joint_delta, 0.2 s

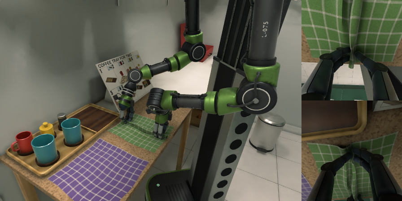R joints -8 -19 95 33 -48 125, 363 -139 18, 0 0 -100, -69 -73 0, 0, tips 0 -7 146, 12 9 147, -12 9 147. L joints -41 -18 94 41 -81 79, 214 8 18, 0 0 -100, -69 -72 0, 8, tips 0 16 146, 12 -9 147, -12 -9 147. Torso joints 785. Base. Camera 451 692 592, -22 -85 -47, -97 22 5

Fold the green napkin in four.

R500501497500500500500t500506500i500493499m500495500 L499500497495503501492t500493499i500506500m500505500 B500500500
